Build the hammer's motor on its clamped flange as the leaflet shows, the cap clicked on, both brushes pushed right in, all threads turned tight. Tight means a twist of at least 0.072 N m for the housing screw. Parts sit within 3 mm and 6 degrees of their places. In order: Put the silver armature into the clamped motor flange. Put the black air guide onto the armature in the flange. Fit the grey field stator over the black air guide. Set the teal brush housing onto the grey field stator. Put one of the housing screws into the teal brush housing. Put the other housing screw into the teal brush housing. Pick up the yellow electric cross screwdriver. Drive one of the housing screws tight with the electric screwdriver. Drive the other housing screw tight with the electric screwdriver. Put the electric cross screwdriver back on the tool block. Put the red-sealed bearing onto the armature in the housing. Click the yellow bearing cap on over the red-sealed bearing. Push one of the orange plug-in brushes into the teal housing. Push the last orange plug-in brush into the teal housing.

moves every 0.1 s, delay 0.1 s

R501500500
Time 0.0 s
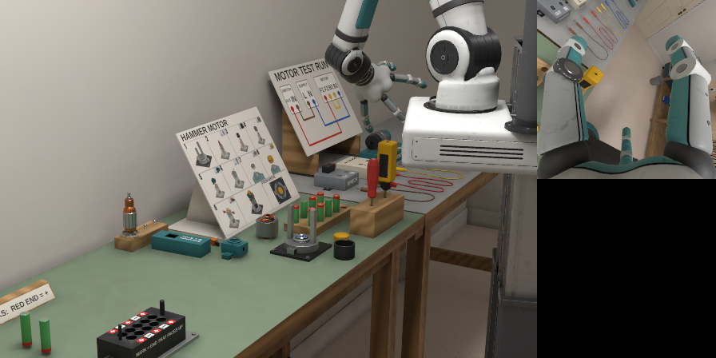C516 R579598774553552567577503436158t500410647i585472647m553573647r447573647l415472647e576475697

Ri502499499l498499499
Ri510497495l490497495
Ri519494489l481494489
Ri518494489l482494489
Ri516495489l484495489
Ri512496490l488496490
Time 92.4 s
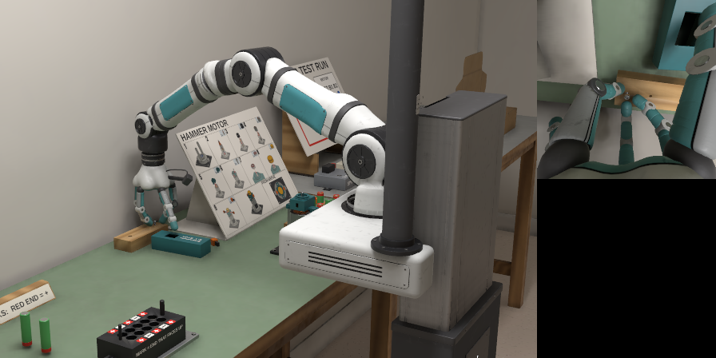C516 R429676765499600500403499476020t500482647i612464629m511514647r489514647l387464629e497569702

R501500499
hold
hold
R501499500
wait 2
Rt500503500m498497500r502497500
Rt500505500m497496500r503496500
Rt500505500m497496500
Rt500505500m496495500r504495500
Rt500505500m496495500r504495500
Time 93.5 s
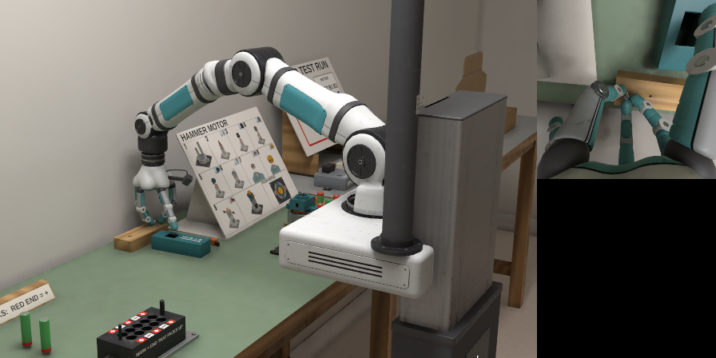C516 R429676765499600500403499476011t500486647i612464629m508511647r492511647l387464629e497569702

Rt500505500m496495500r504495500
Rt500502500m496494501r504495501
Rt500504497i499500502m497496497r503496497l502500502
Ri497501503l505502505
R502502500500500499500i495501504l506502505
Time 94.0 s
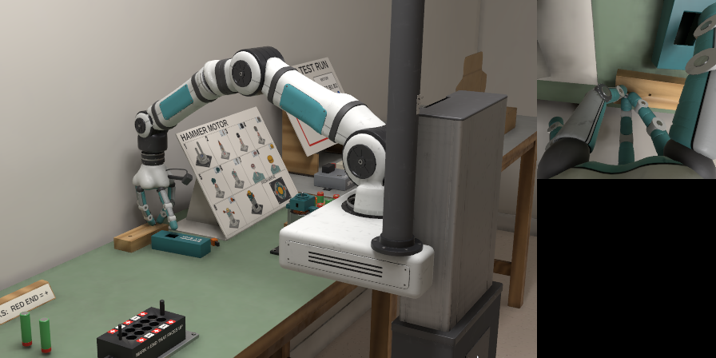C516 R429675765499600500403499476004t500488648i612464630m506507649r494507649l388463630e497569702

Ri494502505m498498497r502498497l504501504
Rt500504498i494502505m498498498r501498498
Rl503501503
Rt500502499i499500501m499499499r501499499l502501502
Rt500499500i503499498m500500501r501500500l500501500
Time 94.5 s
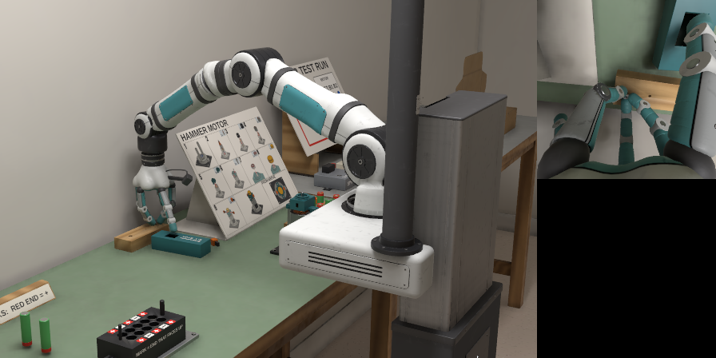C516 R429676766500600500403500476005t500488647i605466636m506508647r494508647l394465635e497570702

Ri503499497m501500500r500500501l499500499
Rt500499500m501501500r499501500l498499498
Rl498499498
Rt500499500m501502500r499502500l498499498
Rt500498499m501502500r499502500
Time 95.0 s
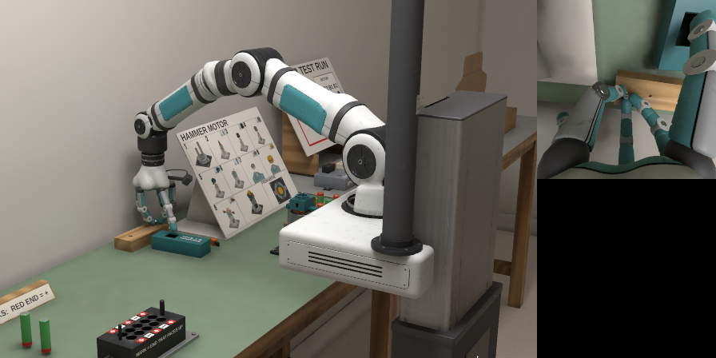C516 R429676766500600500403500476008t500487647i607465633m507508647r493509647l396466637e497570702

Rm501502500l498499498
Rt500499500i501500499m501503500r499502500l495498496
Rt500501500i502499499m501503500l494498495
Rt500498500i502499498m504506500r497504500
Rt500497500i503499498m504506500r496505500l493498494
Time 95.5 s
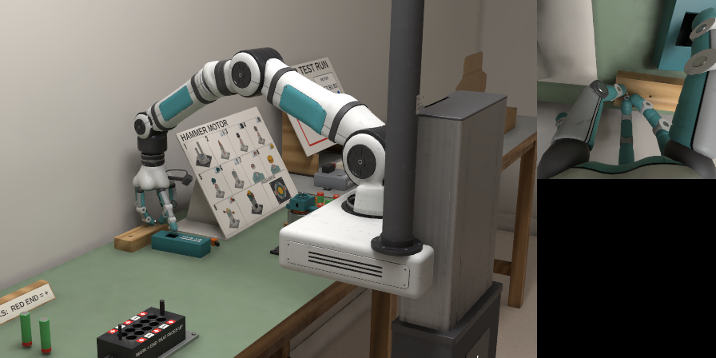C516 R429676765500600500403500476012t500485646i609464632m508511646r492511646l394465636e497570702

Ri502499498m502503500l493498494
Ri503499498r498502500
hold
hold
hold
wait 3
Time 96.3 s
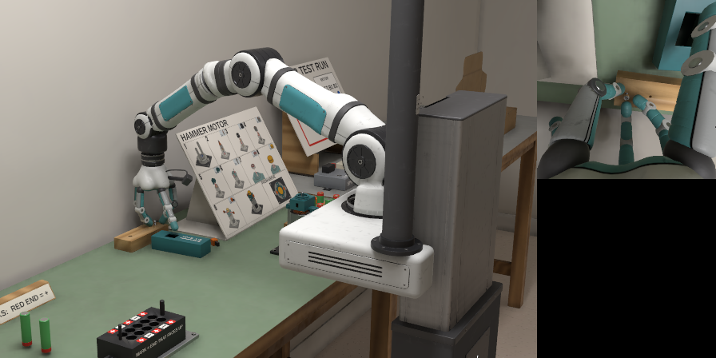C516 R429676765500600500403500476020t500482646i613463629m511515646r489515646l387463629e497570702

hold
hold
hold
hold
hold
R501500500
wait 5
R501499499
R501498500
hold
R501499500
hold
hold
hold
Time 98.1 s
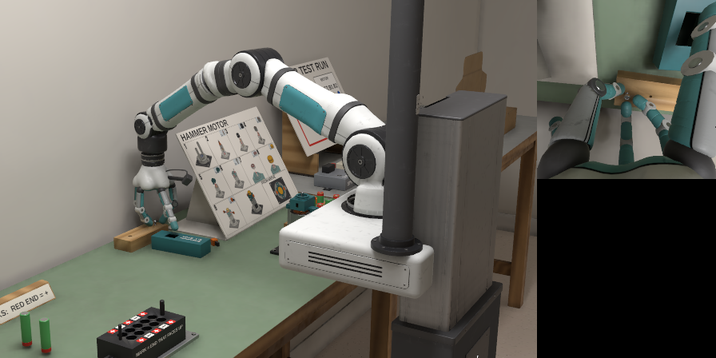C516 R429676766500600500403500476020t500482646i613463629m511515646r489515646l387463629e497570702

Rt500503500m498498500r502498500
Rt500505500m497496500r503497500
Rr503497500
Rt500505500m497496500r503496500
Rt500505500m497496500r503496500
Rt500505500m497496500r503496500
Rt500505500m497496500r503496500
